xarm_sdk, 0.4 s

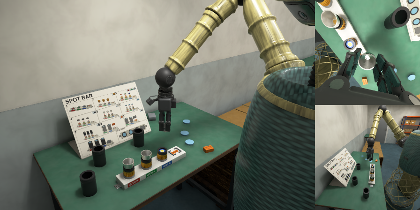R 568 -204 967, 0 -2 -100, 41 -91 2, 43. Base. Camera 111 634 1496, 47 -78 -41, -86 -51 0
arm.set_servo_cartesian([568.1, -203.9, 966.9, 178.9, 0.3, 24.4])
arm.set_gripper_position(327)
base.move(0.0, 0.0, 0.0)

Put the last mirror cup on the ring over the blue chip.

arm.set_servo_cartesian([556.6, -131.4, 951.0, 180.0, -0.2, 24.4])
arm.set_gripper_position(286)
